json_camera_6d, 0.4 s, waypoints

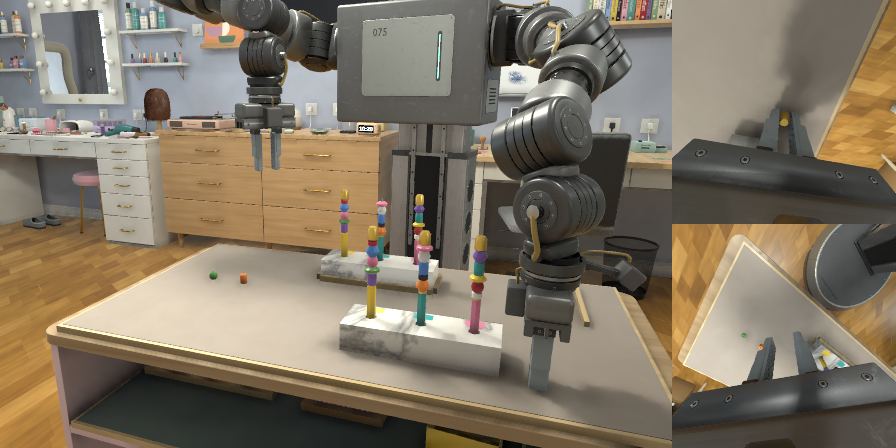R -140 -122 1018, 0 96 27, 85 -14 51, 26. L 246 182 607, 0 97 25, -36 24 -90, 14. Base. Camera 355, 0 -97 -25
{"right": {"position": [-0.140, -0.122, 1.018], "rotation": [-0.530, -0.226, 0.818, 0.848, -0.139, 0.511], "gripper": 0.026}, "left": {"position": [0.246, 0.182, 0.607], "rotation": [0.934, 0.093, -0.345, -0.357, 0.236, -0.904], "gripper": 0.014}, "base": [0.000, 0.000, 0.000]}

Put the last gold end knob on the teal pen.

{"right": {"position": [-0.140, -0.122, 1.018], "rotation": [-0.530, -0.225, 0.817, 0.848, -0.140, 0.511], "gripper": 0.026}, "left": {"position": [0.247, 0.154, 0.606], "rotation": [0.937, 0.091, -0.337, -0.349, 0.236, -0.907], "gripper": 0.011}, "base": [0.000, 0.000, 0.000]}
